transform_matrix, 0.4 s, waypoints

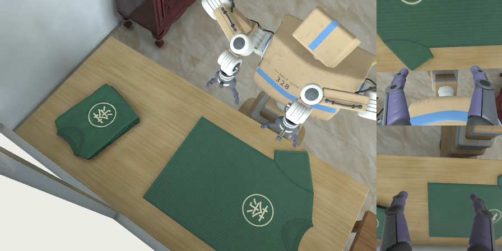R 321 -259 1025, -1 0 -100, 0 100 0, 126, tips 0 -74 146, 0 74 147. L 347 37 1001, -1 0 -100, 0 -100 0, 126, tips 0 75 146, 0 -74 147. Base. Camera 923 -41 2117, -33 -22 -92, -56 83 1
right matrix: -1.000 0.001 -0.006 0.321 0.001 1.000 0.002 -0.259 0.006 0.002 -1.000 1.025; gripper: 0.126; thumb: 0.000 -0.074 0.146; index: 0.000 0.074 0.147
left matrix: 1.000 0.000 -0.005 0.347 0.000 -1.000 0.004 0.037 -0.005 -0.004 -1.000 1.001; gripper: 0.126; thumb: 0.000 0.075 0.146; index: 0.000 -0.074 0.147
base: 0.000 0.000 0.000

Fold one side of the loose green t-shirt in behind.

right matrix: -1.000 0.001 -0.003 0.317 0.001 1.000 0.001 -0.258 0.003 0.001 -1.000 1.027
left matrix: 1.000 0.000 -0.003 0.344 0.000 -1.000 0.003 0.038 -0.003 -0.003 -1.000 1.003
base: 0.017 -0.001 0.000
